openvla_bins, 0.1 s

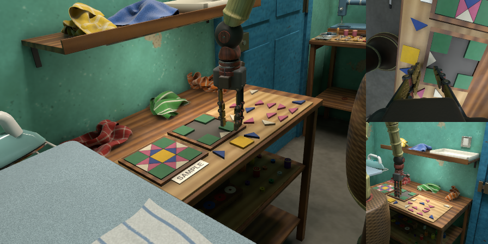R 154 -3 1031, 8 90 43, -87 -15 48, 38. Camera 1273, -9 -90 -43

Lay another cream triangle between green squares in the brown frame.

142 123 132 125 98 114 74
